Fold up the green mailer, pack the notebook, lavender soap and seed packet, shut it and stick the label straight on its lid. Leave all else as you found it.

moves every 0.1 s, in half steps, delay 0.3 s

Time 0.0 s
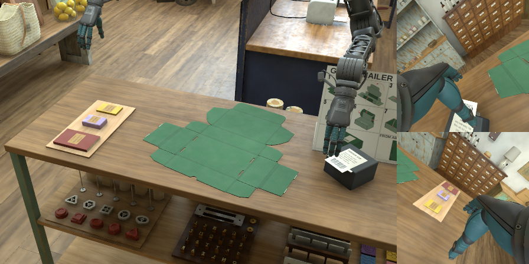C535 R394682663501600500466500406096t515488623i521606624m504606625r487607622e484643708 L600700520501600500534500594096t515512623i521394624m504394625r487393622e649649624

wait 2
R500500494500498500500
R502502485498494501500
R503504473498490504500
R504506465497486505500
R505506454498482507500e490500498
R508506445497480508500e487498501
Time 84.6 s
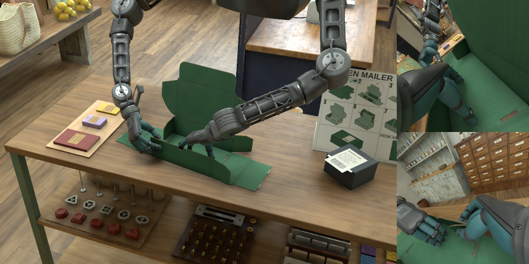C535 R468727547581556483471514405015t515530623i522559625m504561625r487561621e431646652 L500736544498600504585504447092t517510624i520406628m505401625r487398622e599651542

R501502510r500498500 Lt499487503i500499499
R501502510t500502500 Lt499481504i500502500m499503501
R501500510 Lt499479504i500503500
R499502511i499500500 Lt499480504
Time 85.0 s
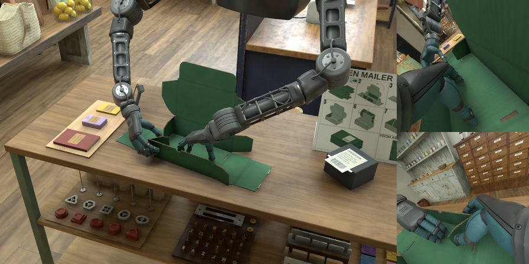C535 R467727549581556483471514405044t515517624i522576625m504577625r487578621e430646654 L500736544498600504585503447092t516511624i520407628m505401625r487398622e599651542

R496502514t500504499i499498500r500495500 Lt499483504i501500500
R492502515t500509499i499495500m500498500 Lt499486503i500498499m499502501
R482502519t501514498i500492499m500496500r500497500 Lt499488503i500497499m499501501
R470500524t501510498i500494499 Lt499489503
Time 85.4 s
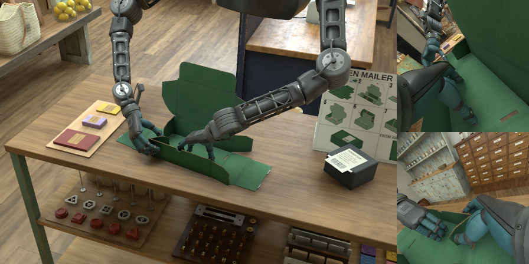C535 R467727550581556483471514405044t515518624i521577625m504576625r487576621e430646655 L500736544498600504585503447090t516510624i520408628m505401625r487398622e599651542

R455500531t500493501i501500500m500499500r500501500 Li500497499
R445498537i500501500r500502500 Lt498490503
R438494541
R441492536r500501500 Li500496499
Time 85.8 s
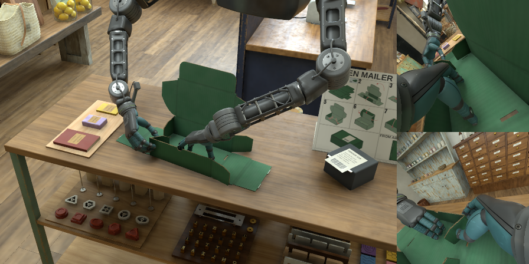C535 R463726553581556483471514405029t516530622i521574625m504575625r487573621e428645658 L500736544498600504585504447091t517510624i520408628m505401625r487398622e599651542

R465496520 Lt499487503i501498499
Lt499486503
Lt499488503i500497499
Lt499490503i500496499
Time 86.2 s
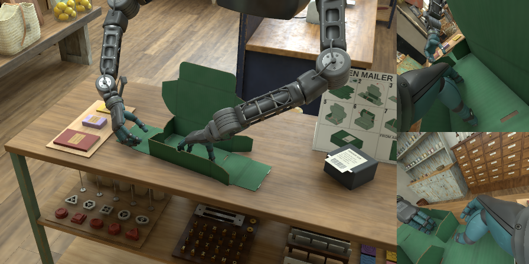C535 R450725560581556483471514405041t515519624i521575625m504575625r487576622e426643663 L500736544498600504585503447091t516511624i520408628m505401625r487398622e599651542

Lm499500501
Lt499488503i500498499m499501501
R502494514 Lt499485503i500499499
R505476551502504496500 Lt499482504i500501500m499503501
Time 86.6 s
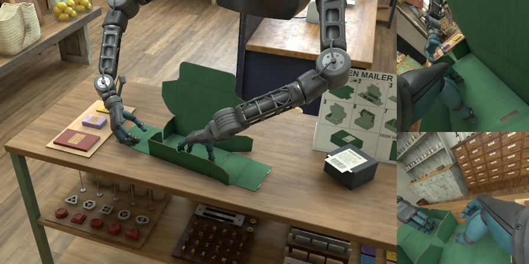C535 R450725560581556483471514405041t515519624i521575625m504575625r487576622e426643664 L500736544498600504585504447091t517510624i520407628m505401625r487398622e599651542

R508460588502506493500 Lt499484503i500500499m499502500
R511454604502506493500 Lt499486503i500499499
R519450598502506493500 Lt499487503i500498499
R530444588502504493500 Lt499488503i501497499m500501501
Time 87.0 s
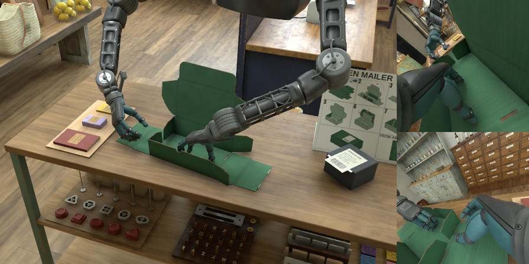C535 R451721567582554482469515406041t515519624i521575625m504575625r487576622e424640669 L500736544498600504585503447090t517509624i520408628m505401625r487398622e599651542

R543446577500502494500
R555454553 Lt499490503i501496499m499500501
R562464525 Li500495499m499500501
R561478494 Lt499491503
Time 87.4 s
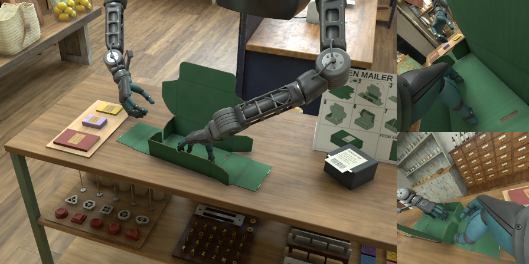C535 R456710587583551479466517408041t515519624i521575625m504575625r487576622e421629690 L500736544499600504585503447090t517510624i520408628m505401625r487398622e599651542

R550492475
R522498467 Lt499492502
R499500469 Lt499491502
R485500471 Lt499490502i500498499
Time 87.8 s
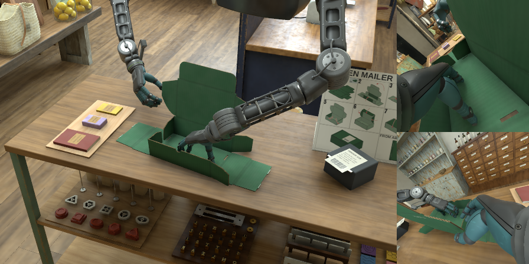C535 R469703590584551479466517408041t515519624i521575625m504575625r487576622e421624696 L500736544498600504585504447092t516510624i520406628m505401625r487398622e599651542

R480502480 Lt499492502i500497499
R468504509501500502500 Lt499493502i500496499m499500501
R457506535502500506500 Lt498494502i500494499m499499501
R442510546508500512500 Lt498495501
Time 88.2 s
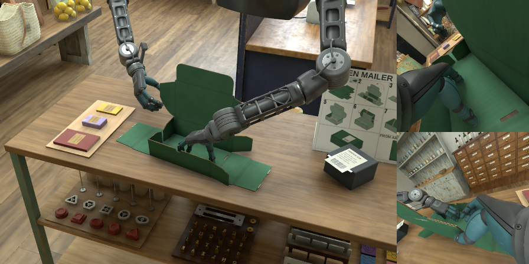C535 R468703583584550479467518407042t515518624i521575625m504575625r487576622e420625690 L500736544499600504585503447092t516510624i520407628m505401625r487398622e599651542

R441512539510498515500 Lt499492502i500497499m499500501
R462506520506500510500 Lt499486503i500502500m500501501
Lt499484504i500504501
Lt499488503i500501500
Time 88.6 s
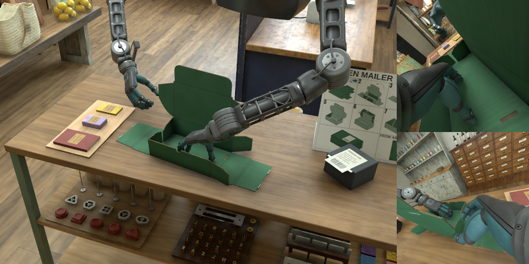C535 R458705589581556481466519408042t515518624i521575625m504575625r487576622e420622693 L500736544498600504585503447094t516511623i520402627m505401625r487398622e599651542

Lt499490503m499500501
Lm499501501
Rt500495501i499506502m500494497r500497499
Rt499485502i497517502m501482485r501483491 Lt499490503
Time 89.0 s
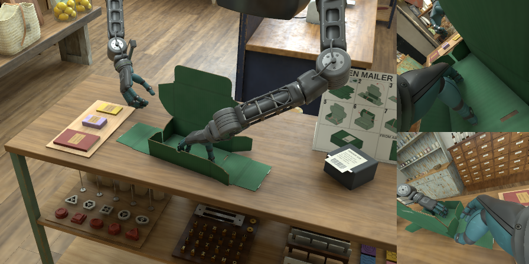C535 R455705590579559482465519408042t515518624i521575625m504575625r487576622e419620694 L500736544498600504585503447093t517510624i520404627m505401625r487398622e599651542

Rt500476500i496524500m502471466r502468473
Rt500475498i495523497m502475459r502469455
Rm502487466r502482456
Rt500491498m501497485r501494475
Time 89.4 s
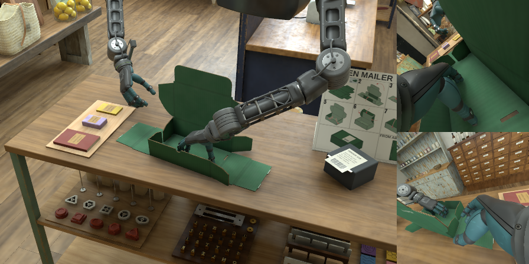C535 R455705590579559482465519408050t515509626i519587627m505562616r488565617e419620694 L500736544498600504585503447093t516510624i520403627m505401625r487398622e599651542

Rm500499494
Ri500502499m500500497r500500496
Rr500501496 Lt499491502m499500501
R498502501497498503500t500508501i500492501m500501498 Lt499493502i500498500m499499501
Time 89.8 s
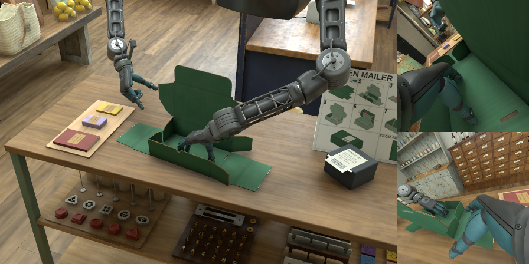C535 R455705590579559482465519408070t515488623i515603624m506543578r490539570e419620694 L500736544498600504585503447093t517510624i520403627m505401625r487398622e599651542

R493508498484496509500t500515501i500488500 Lt499494502
R488514495472494514500t500515500 Lt499492502i500499500
R485518495466494516500t500512495 Lt498490502i500502500m499500501
R485516492466496516500t500511488i500493489 Lt499486503i500504500m499501501
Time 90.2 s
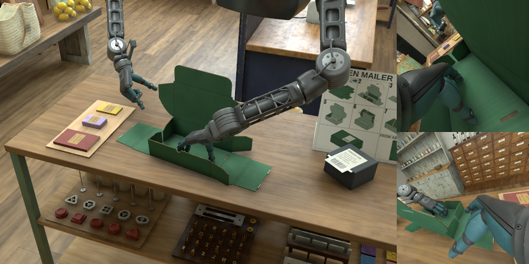C535 R454705590578560482466516407063t515492624i515597626m506543575r490540566e419620694 L500736544499600504585503447094t517510624i521402627m505401625r487398622e599651542

R485518492466496516500t501512488i500489489 Lt499484504i500505501m499502501
R483518493465494517500t501512498i500489497m500500498r500500498 Lt499488503i500501500m499501501
R483518493465494517500t500499500i500499494m499500500r500501500 Lt499491502i500498500m499500501
R485516492466494516500t500500493i500500492m500500501r500500501 Lt499494502
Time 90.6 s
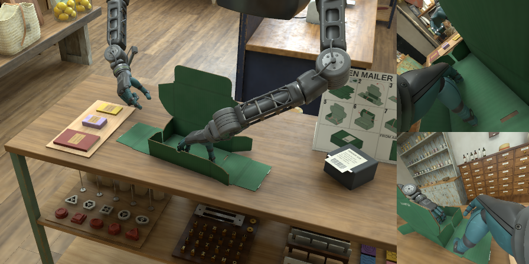C535 R451709587572562469469490406039t515510617i515585621m506544574r490540566e422628697 L500736544499600504585503447093t516511624i520404627m505401625r487398622e599651542

R485516492466494516500t499496494i500502493m500500501r500500501 Lt499495501i500497499m499499500
R485518492466494516500t500500494i501499495
R486520493469492516500t500503501i501495499m500500499r500500499 Lt499495501m499499501
R489518494475490517500t500499500i500499498 Lt499496501i501498499
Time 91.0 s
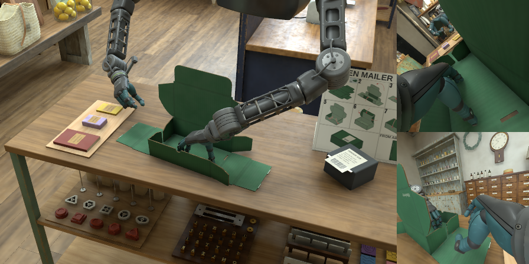C535 R447712585566561456476462411031t516515611i516579611m506544574r490540566e427639698 L500736544499600504585503447093t516510624i520403627m505401625r487398622e599651542

R489516494479488518500t500503499i500498499 Li501498500
R489516496483484520500t500500497i500502499 Lm500498501
R490516498490482522500m500500501r500500501 Li500499500
R493516498494480524500
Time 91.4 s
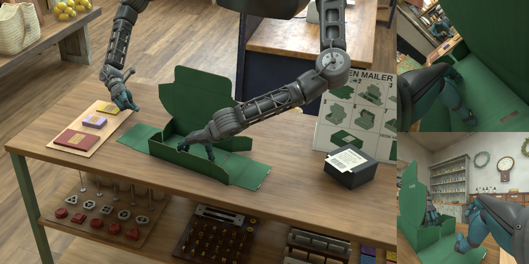C535 R444716582562558447487441420030t516515610i516577608m506544574r490540566e431648695 L500736544499600504585503447095t516512623i521401626m504402624r487398622e599651542

R494516500500478524500
R496516501504476526500
R494516502505474527500
R497516503505474527500
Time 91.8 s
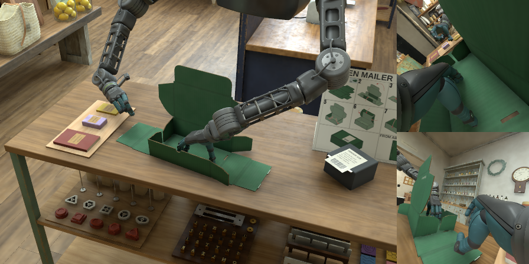C535 R442719581559564451509434425030t516516607i516578608m506544575r490540566e432651689 L500736544499600503585503447096t516512623i521400626m505402624r487398622e599651542

R498514501505474527500
R498516501508474527500 Lt499495502
R497516503508476527500
R497516503505476527500 Lm499497501
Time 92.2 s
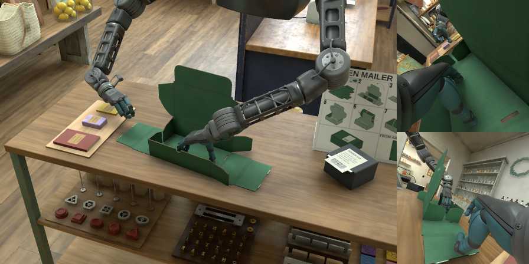C535 R441723582552577463536441428030t516516607i516578608m506544575r490540566e429649683 L500736544499600503585503447096t516512623i521400626m505402624r487398622e599651542

R500516503505474527500
R501514502507474529500 Lt499493502i500501500m499498501
R498514501507474529500 Lt499488503i500504501m499499501
R497516503507474526500 Lt499485503i500505501m499501501
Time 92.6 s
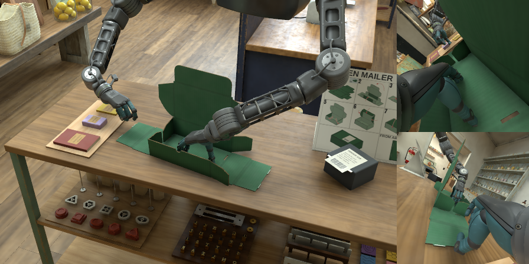C535 R440727582541588476560454435030t516516607i516578608m506544575r490540566e427646677 L500736544498600504585503447096t516512623i521400626m505402624r487398622e599651542

R500518503507474526500 Lt499487503i500503501m499500501
R500516503505478524500 Lt499490502i500501500
R500508503503488516500 Lt499492502i500499500m499500501
Lt499493502i500498500m499499501
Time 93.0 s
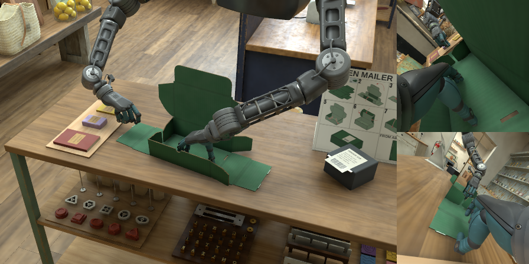C535 R439731583526596486580471447030t516516607i516578608m506544575r490540566e425643672 L500736544499600504585503447094t516511624i521403626m505401624r487398622e599651542

Lt499494502
Li500498499
R498504504 Lt499491502i500501500m499499501
R497516505 Lt499487503i500503500m499501501
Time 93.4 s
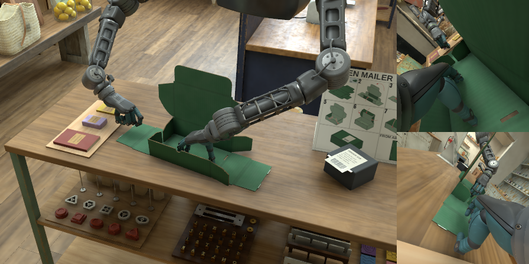C535 R438732583517598490586480453030t516516607i516578608m506544575r490540566e425642669 L500736544499600504585503447095t516511624i521402626m505401624r487398622e599651542

R495526504
R498526504 Lt499490502i500501500m499500501
R500518503 Lt499492502i500499500m499499501
R500510503 Lt499493502i500498500
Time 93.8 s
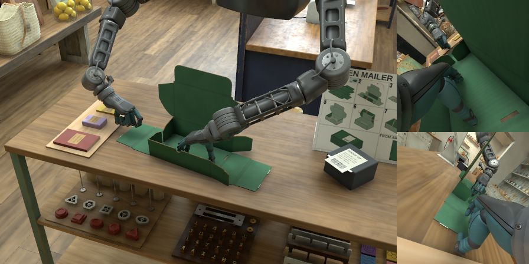C535 R438734583517598490586480453030t516516607i516578608m506544575r490540566e425642669 L500736544499600504585503447094t516511623i521403626m505401624r487398622e599651542

Lt499494502i500498500
Lt499495501
Rt500499500 Lt499492502i499500500
Lt499489502i500502500m500500501
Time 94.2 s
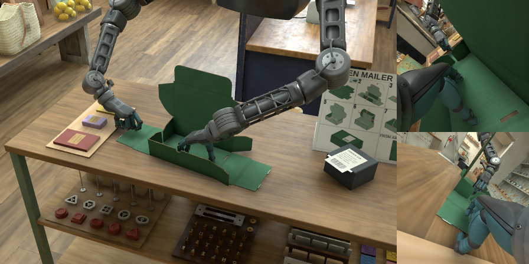C535 R437738583517598490586480453030t516516607i516578608m506544575r490540566e426644667 L500736544499600504585503447094t516511624i521402626m505401624r487398622e599651542

R500506503
R500508503 Lt499491502i500501500m499499501
Lt499492502i500499500m499499501
R501506504 Lt499493502i500498500
Lt499494502
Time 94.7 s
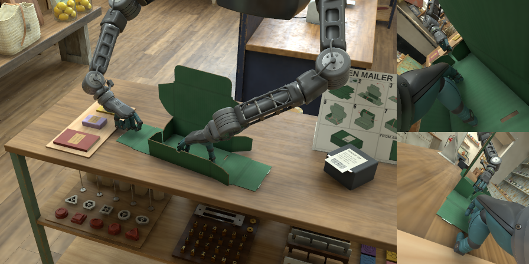C535 R437738583517598490586480453031t516515607i516578608m506544575r490540566e427645667 L500736544499600503585503447094t516511623i521403626m505401624r487398622e599651542

Lm499498501
R503506503t499500500 Lt499495501i500499499
R507504502 Lt499492502i500501500m499499501
R511504498 Lt499488503i500503500m499500501
